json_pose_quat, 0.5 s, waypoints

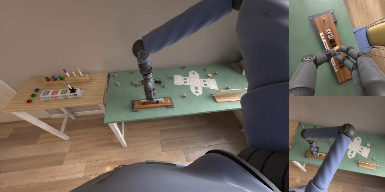R 583 -136 877, -21 -19 -96, -90 43 11, 3, tips 0 -15 176, 15 15 179, -15 5 176. Base. Camera 132 -15 1484, 62 -8 -78, -14 -99 0
{"arm": {"position": [0.583, -0.136, 0.877], "rotation": [0.143, 0.533, -0.834, 0.023], "gripper": 0.003, "thumb": [0.000, -0.015, 0.176], "index": [0.015, 0.015, 0.179], "middle": [-0.015, 0.005, 0.176]}, "base": [0.000, 0.000, 0.000]}

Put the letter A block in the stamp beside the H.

{"arm": {"position": [0.586, -0.161, 0.859], "rotation": [0.161, 0.492, -0.855, 0.024], "gripper": 0.000, "thumb": [0.000, -0.010, 0.173], "index": [0.015, 0.006, 0.175], "middle": [-0.015, 0.004, 0.176]}}
